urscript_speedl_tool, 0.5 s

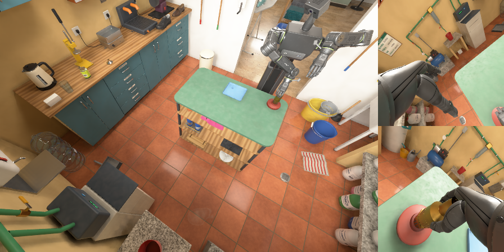R 814 1043 963, 0 100 0, -54 0 -84, 43, tips 11 12 105, 18 67 105, 3 66 106, -10 61 103, -23 62 92. L 798 695 846, 0 100 0, 52 0 86, 81, tips 13 10 103, 18 -89 104, 3 -90 105, -11 -90 102, -24 -88 86. Base. Camera 2045, 0 85 52, 100 0 0

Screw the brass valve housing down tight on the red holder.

speedl(in_tool([0.000, 0.000, 0.002, 0.00, 0.01, -0.34]), a=5) # right
rq_move(110) # right
set_thumb([-0.008, -0.038, 0.006]) # right
set_index([0.000, 0.022, 0.002]) # right
set_middle([-0.001, 0.016, 0.003]) # right
set_ring([0.000, 0.003, 0.000]) # right
set_little([0.000, 0.004, 0.000]) # right
speedl(in_tool([-0.001, 0.000, 0.000, 0.00, 0.00, 0.00]), a=5) # left
rq_move(0) # left
set_thumb([0.000, 0.000, 0.000]) # left
set_index([0.000, 0.000, 0.000]) # left
set_middle([0.000, 0.000, 0.000]) # left
set_ring([0.000, 0.000, 0.000]) # left
set_little([0.000, 0.000, 0.000]) # left
set_base([0.000, 0.000, 0.000])
